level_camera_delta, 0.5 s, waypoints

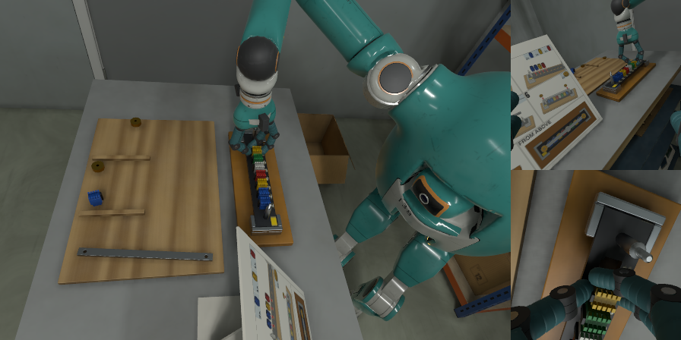R 74 535 488, 10 99 2, 87 -10 48, 6, tips 0 -11 142, 12 2 142, -12 22 147. L 379 370 53, -77 20 60, 64 28 72, 126, tips 0 75 145, 12 -74 147, -12 -74 147. Base. Camera 1439, 12 78 62, 99 -15 0

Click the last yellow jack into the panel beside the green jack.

R500499500501500500498t500499501i500500499m500501501 L499500500 B500500500
